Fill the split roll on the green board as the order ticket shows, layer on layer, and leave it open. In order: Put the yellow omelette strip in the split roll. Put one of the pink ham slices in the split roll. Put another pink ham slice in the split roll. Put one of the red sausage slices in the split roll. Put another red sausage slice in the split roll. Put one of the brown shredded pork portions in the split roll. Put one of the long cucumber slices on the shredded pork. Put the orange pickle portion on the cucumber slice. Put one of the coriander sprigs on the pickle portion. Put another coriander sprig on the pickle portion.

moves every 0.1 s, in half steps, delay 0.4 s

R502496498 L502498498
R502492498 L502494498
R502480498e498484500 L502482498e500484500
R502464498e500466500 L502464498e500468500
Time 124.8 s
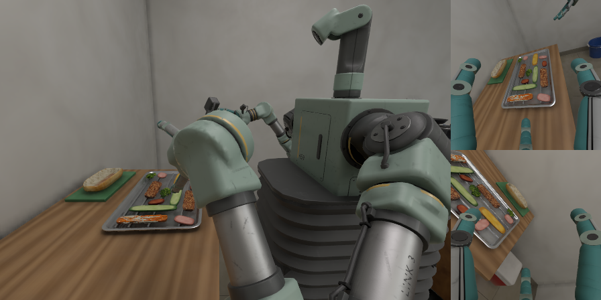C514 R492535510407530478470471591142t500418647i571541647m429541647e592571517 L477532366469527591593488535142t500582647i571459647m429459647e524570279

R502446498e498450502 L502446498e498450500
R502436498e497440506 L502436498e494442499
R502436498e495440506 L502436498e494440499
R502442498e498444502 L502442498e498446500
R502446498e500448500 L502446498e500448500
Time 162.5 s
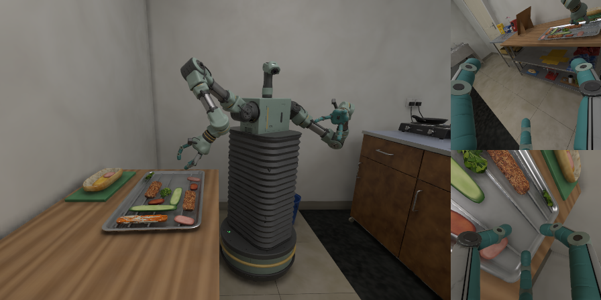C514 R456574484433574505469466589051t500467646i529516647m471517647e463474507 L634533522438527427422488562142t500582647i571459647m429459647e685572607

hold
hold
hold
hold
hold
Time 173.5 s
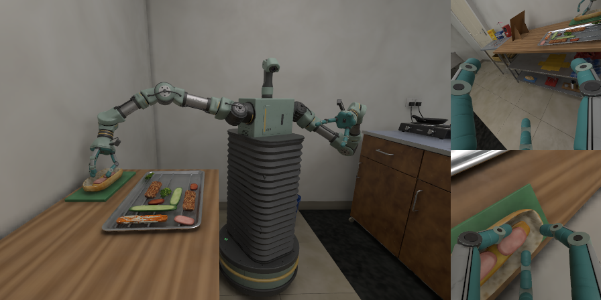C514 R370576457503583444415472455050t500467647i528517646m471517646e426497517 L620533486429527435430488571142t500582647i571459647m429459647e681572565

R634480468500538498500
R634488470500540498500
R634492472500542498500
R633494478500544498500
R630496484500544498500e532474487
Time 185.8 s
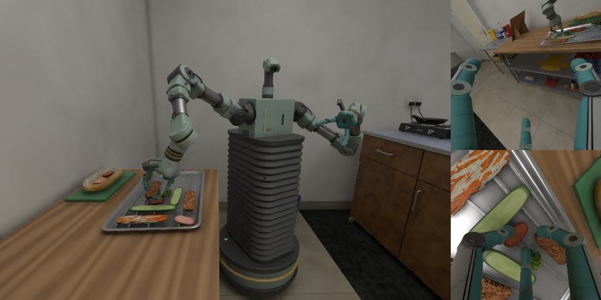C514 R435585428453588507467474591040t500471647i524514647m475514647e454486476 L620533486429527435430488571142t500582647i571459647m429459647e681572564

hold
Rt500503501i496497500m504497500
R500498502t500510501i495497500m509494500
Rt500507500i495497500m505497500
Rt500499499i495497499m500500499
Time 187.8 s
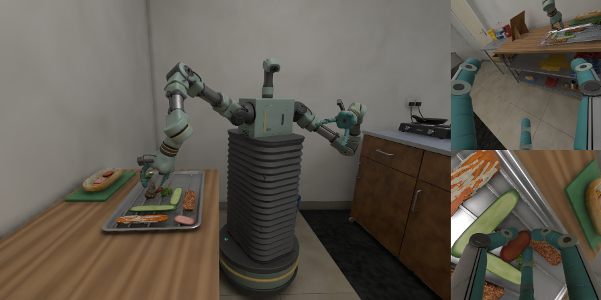C514 R432579428453588507466475591026t500477647i515509645m481514647e454482479 L620533486429527435430488571142t500582647i571459647m429459647e681572565

R490458521500482502500
R484448534500470502500
R479454544500462504500
R476462550498458504500
R474468552497456506500
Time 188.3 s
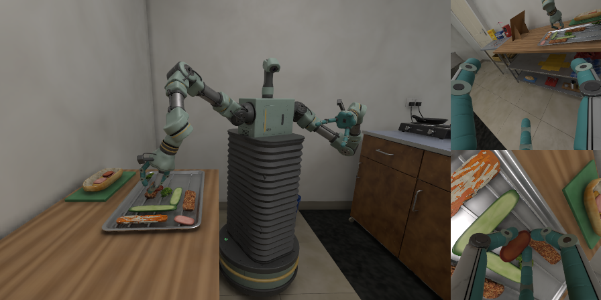C514 R432578428453588507466474590027t500477647i515509645m480514648e454481479 L620534486429527435430488571142t500582647i571459647m429459647e681572564

R474472552497454506500
R474476552499454506500
R471478549500454504500
R467480547498454504500
R461484544498454504500
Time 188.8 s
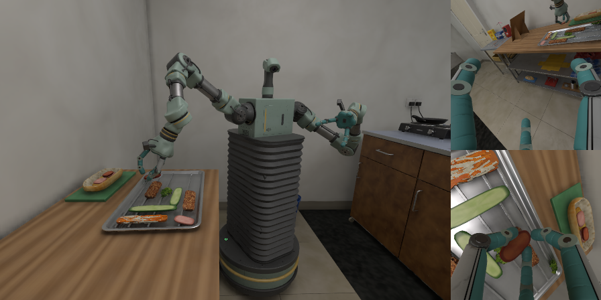C514 R428568436450586493443474578027t500477647i515509645m480514648e450470493 L620533486429527435430488571142t500582647i571459647m429459647e681572564

R457486542496454504500
R450488539496454504500
R446490534496454504500
R438492531496454504500
R433494527496454504500
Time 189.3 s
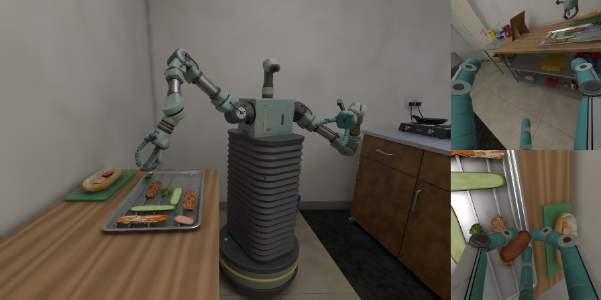C514 R421564446453585474420473554027t500477647i515509645m480514648e447464510 L620533486429527435431488571142t500582647i571459647m429459647e681572564

R427496522496454504500
R422498518494454503500e516490462
R416500513494454503500e515498433
R410500510494454503500e497522435
R408506510494454501500e473548457
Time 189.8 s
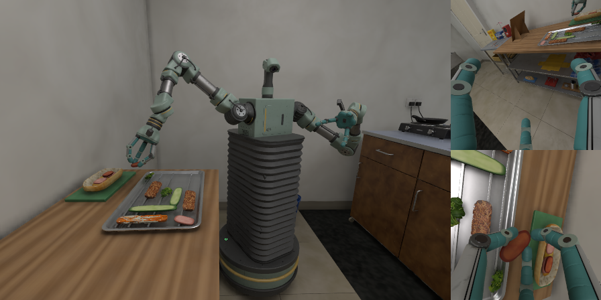C514 R409563452464582457407472524027t500477647i515509645m480514648e443464525 L620533486429527435430488571142t500582647i571459647m429459647e681572564

R406512510494454499500e452572477
R406520510494452499500e437594489
R408530510496454500500
R417544509496458502500
R429558506496464502500
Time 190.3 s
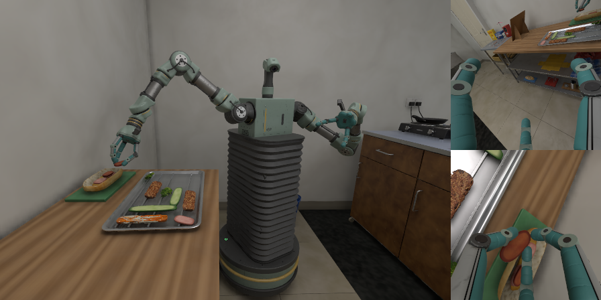C514 R391564455479580443405470493027t500477647i515509645m480514648e443466516 L621534486429527435430488571142t500582647i571459647m429459647e681572564

R451560503496474502500
R474552501498484502500
R490530501
R498512502
hold
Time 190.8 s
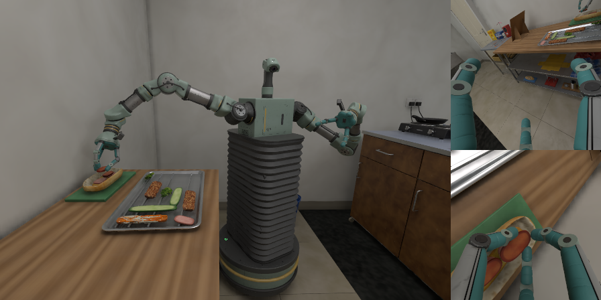C514 R372572457499578437412470464027t500477647i515509645m480514648e429490514 L620533486429527435431488571142t500582647i571459647m429459647e681572565

hold
hold
Rt500505499m503494498
Rt500502500m501498500
Rt500499500i501500500m499500500
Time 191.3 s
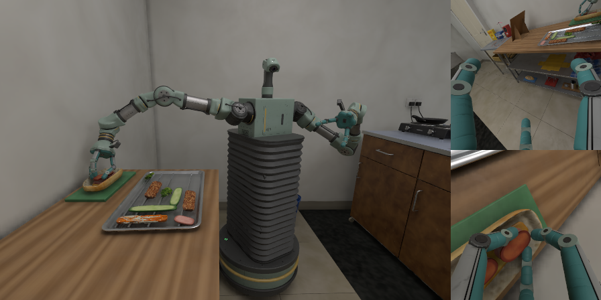C514 R369579456503577437415469458027t500477647i515509645m480514648e426501513 L620533486429527435430488571142t500582647i571459647m429459647e681572565

Rt500498500i502501500m498501500
Rt500497499i504502500m497501499
Rt500496499i504503500m497502499
Rt500493499i508505501m494502499
Rt500495499i507504501m496501499
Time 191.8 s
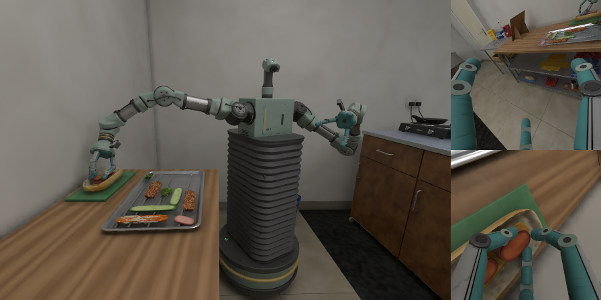C514 R369580456503577437415469458029t500476648i515509645m478515648e426501513 L620533486429527435430488571142t500582647i571459647m429459647e681572565

Ri506503502m497500500
Ri504502501m498499500
R502494502
R504472500m498498500
R510448497
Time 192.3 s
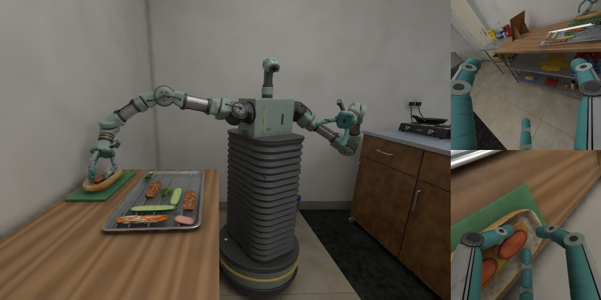C514 R369579456503577437415469458043t500469647i523514646m474517646e426501513 L620533486429527435430488571142t500582647i571459647m429459647e681572565

R532430487500500502500m501500500
R557428472502500504500t500498500i502501500m499502500
R585448455504500504500
R602474447503500506500i502501500
R616498452503502506500e546426487
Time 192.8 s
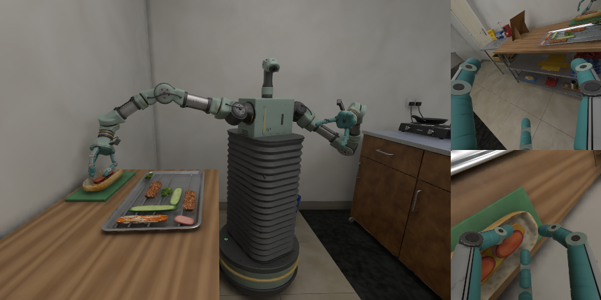C514 R369575456503577437415469458046t500469646i526515647m472515647e427498513 L620533486429527435430488571142t500582647i571459647m429459647e681572565

R620508467503502508500e540434500
R622512491505502509500e532440520
R621514517505500509500e522448543
R616514545505500509500
R608516564505502509500
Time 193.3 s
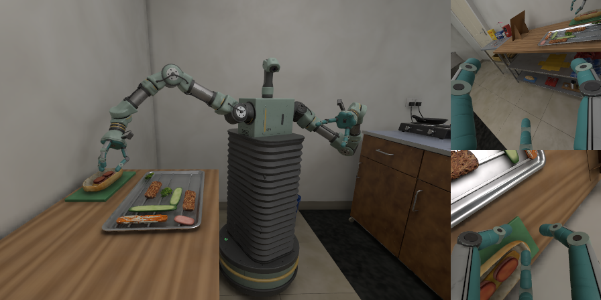C514 R389568446498579438416466458049t500467646i528516647m471517647e436479510 L620534486429527435430488571142t500582647i571459647m429459647e681572565

R596518575
R587524574503500506500
R568532562504500504500
R548536541
R526526523
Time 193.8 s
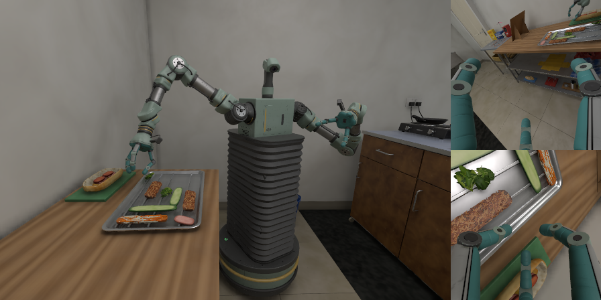C514 R413571451492580441418461458050t500467646i529516647m471517647e440469522 L620534486429527435430488571142t500582647i571459647m429459647e681572564

hold
R504502504
hold
hold
hold
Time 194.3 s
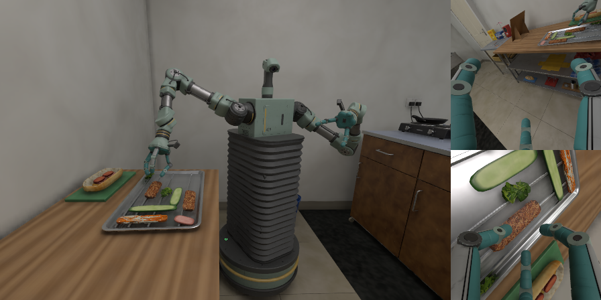C514 R425578461490581442419460457050t500467646i529516647m471517647e432480545 L620533486429527435430488571142t500582647i571459647m429459647e681572564

hold
R502510486
R501524472
R502536462500498500500
R500538464
R501534468
R501530474
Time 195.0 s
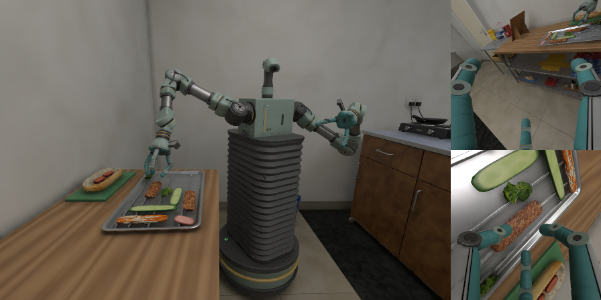C514 R425578461490581443419460457050t500467646i529516647m471517647e431481545 L620533486429527435430488571142t500582647i571459647m429459647e681572564

R502524482
R501518492
R502510500
hold
hold
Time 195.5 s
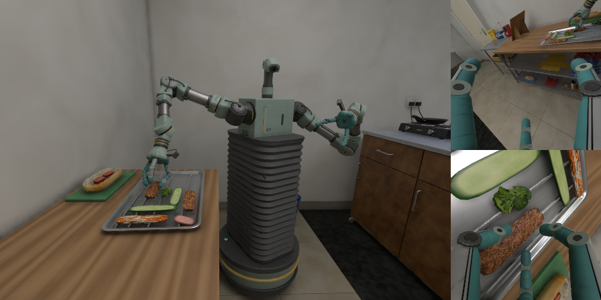C514 R425587453491582443419460457050t500467646i529516647m471517647e426490538 L620533486429527435430488571142t500582647i571459647m429459647e681572564

R500498502t500503501i496498500m504498500
Rt500511501i489494500m510494500
Rt500511500m510494500
Rt500501499i497499499m501499499
Rt500501498i500500498m503495497
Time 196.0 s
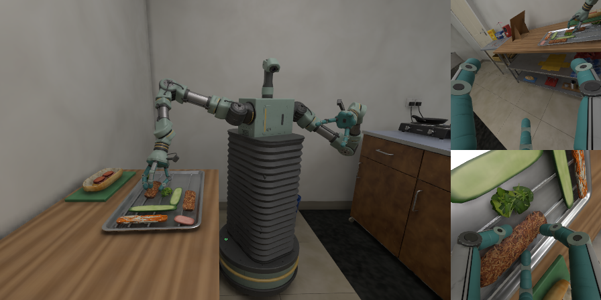C514 R426589452490582443419460457049t500468646i529516647m471517647e425493537 L620533486429527435430488571142t500582647i571459647m429459647e681572564

Rm503496497
Rt500506499i497498499m507494498
R502490502
R502480502
R502464502
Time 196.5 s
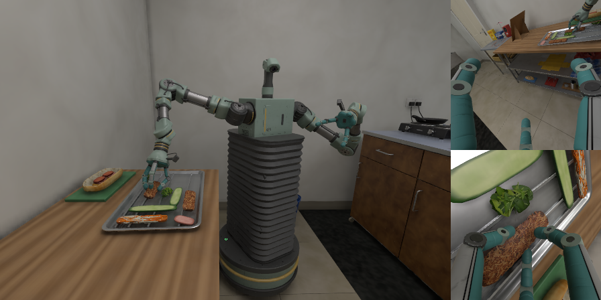C514 R426589452490582443419460457038t500472647i520512646m475516647e425493537 L620533486429527435430488571142t500582647i571459647m429459647e681572564

R500452502m502496499
R500440504
R500440502
R500454502
hold
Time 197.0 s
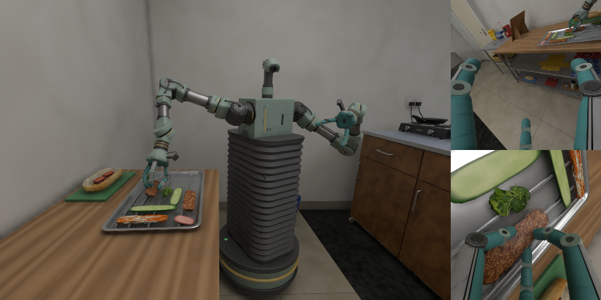C514 R426587452490582443419460457031t500474647i518510645m479514646e426491537 L620533486429527435430488571142t500582647i571459647m429459647e681572564

hold
hold
R489478511
R474460521500500498500
R448452537500500496500
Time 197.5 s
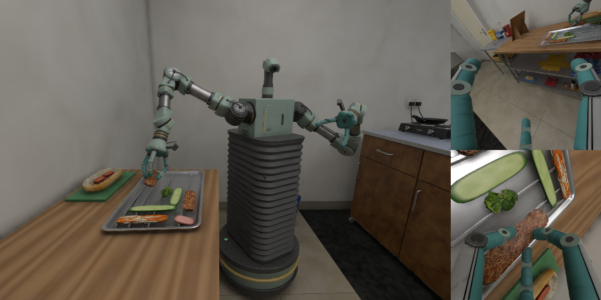C514 R426577452490582443419460457031t500474647i518510645m479514646e431479536 L621533486429527435430488571142t500582647i571459647m429459647e681572564

R427458546501500492500e569412423
R406468554501500490500e550446425
R395476557501500488500e522484444
R387484554501500488500e498514460
R385484544499500488500e481534468
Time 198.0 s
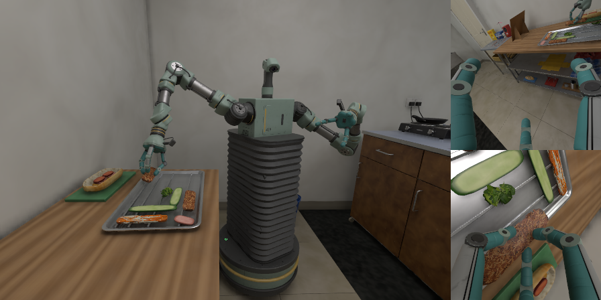C514 R422573455491582443419461457031t500474647i518510645m479514646e437470532 L620533486429527435430488571142t500582647i571459647m429459647e681572564

R382484529499500490500e467552470
R380486515499500490500m501496499e458568475
R379494503501500490500e448588478
R382508495501500490500
R402530493501500492500
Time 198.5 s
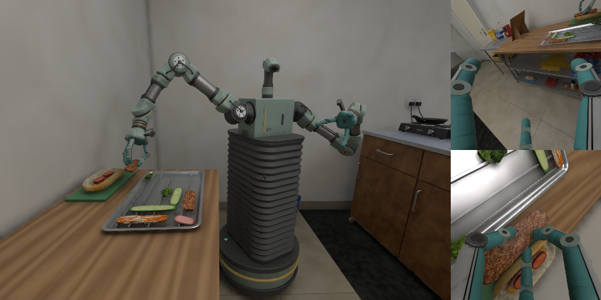C514 R399568466498583444416468457031t500474647i518510645m479514646e442466520 L620533486429527435430488571142t500582647i571459647m429459647e681572564

R428550494
R460554496498500498500
R480548498
R494528501
hold
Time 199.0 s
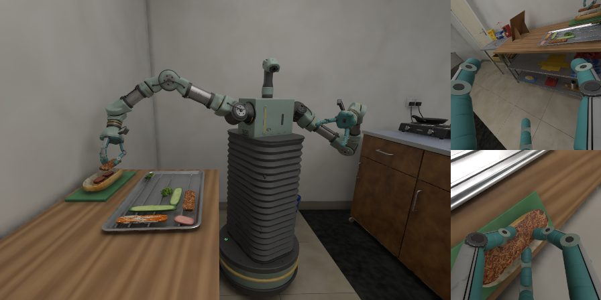C514 R374569467505583444413476456032t500474647i518510645m478514646e431486516 L620533486429527435431488571142t500582647i571459647m429459647e681572564

hold
hold
hold
hold
Rt500502499m501498500
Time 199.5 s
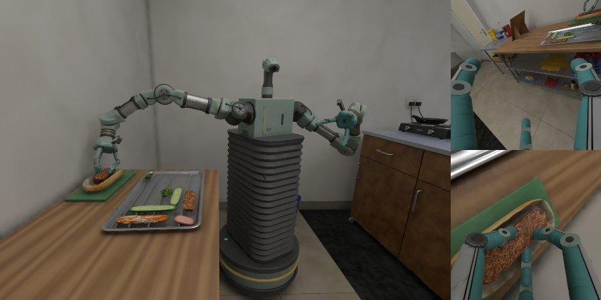C514 R368578466506582443413477457032t500474647i518510645m478514646e426499515 L620533486429527435430488571142t500582647i571459647m429459647e681572565

Rt500501500m501500500
Rt500498500i501501500m499501500
Rt500497500i503502500m497501500
Rt500496500i504502500m496502500
Rt500493500i509505501m493503500
Ri509505501m495502500
hold
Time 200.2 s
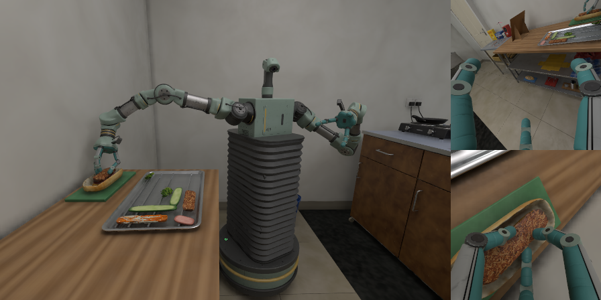C514 R368578466506582444413476457033t500474647i518510645m478515647e426499515 L620533486429527435430488571142t500582647i571459647m429459647e681572565

Ri504502501
Ri502501501m499500500
R504484498500502500500
R509456495500506500500i501501500
R520436482500516502500t500502499i498499499m502499499
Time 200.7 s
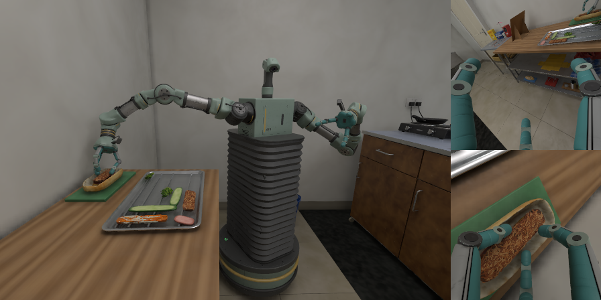C514 R368578466506582444413476457050t500466647i527516646m471517647e426498515 L620533486429527435430488571142t500582647i571459647m429459647e681572565

R540428462500528502500t500505499i495497499m505497499
R560442444500538502500t500502500i499499500m501499500
R572462433500544502500t500503499i497498499m504498499
R574484430500546500500t500501501i500500501m501500501
R572498431500546500500t500503499i497498499m503498499
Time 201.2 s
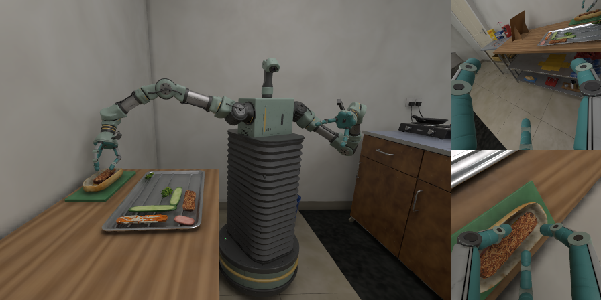C514 R370571464502582443411476462050t500467646i528516646m471517646e428493514 L620533486429527435430488571142t500582647i571459647m429459647e681572565

R572506433500546500500i497498500m503498500
R573508436500548502500t500499500i500500501m499500500
R577508438502548502500t500499501i502501501
R579508442502548502500m498501501
R580508446502548500500
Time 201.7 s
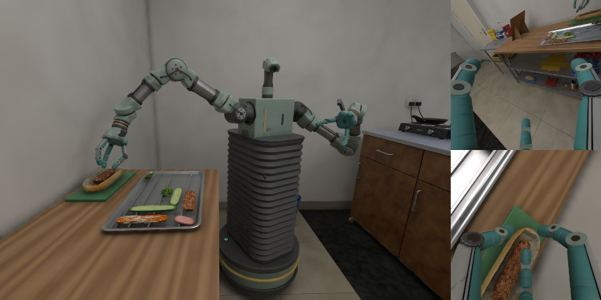C514 R384566449483582446403475493042t500471646i525514646m475515646e442473505 L620534486429527435430488571142t500582647i571459647m429459647e681572564

R582508449500548500500e527494471
R584508453500548500500e528498467
R585508455500548502500
R587506459502548502500
R591506462502548502500
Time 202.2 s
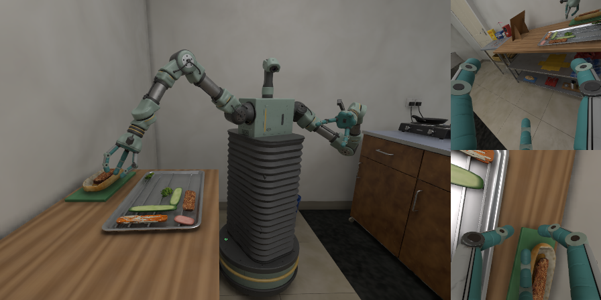C514 R400568435464583457407474527043t500470647i526515647m474515647e453467495 L620534486429527435430488571142t500582647i571459647m429459647e681572564

R592508464502546500500
R594512466500546500500e558520434
R592514466500546500500e547530439
R590518468500546500500e537540442
R579524472502540500500e530546445
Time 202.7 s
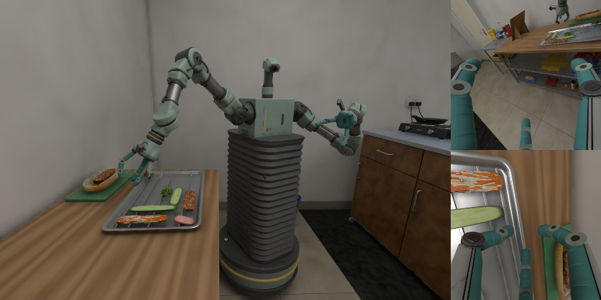C514 R419571425450582473423472558044t500470647i526515647m474515647e461467484 L620533486429527435430488571142t500582647i571459647m429459647e681572564

R563532479502532498500
R542528486500522498500
R523516494
R508504501500504500500
hold
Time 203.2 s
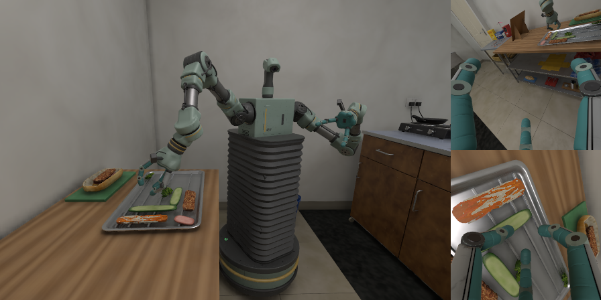C514 R437575418444582492447471580044t500470647i526515647m474515647e471473471 L620533486429527435430488571142t500582647i571459647m429459647e681572564

R500496504500500500500
hold
hold
R486516498t500498500i502501500m498501500
R472534495498498500500
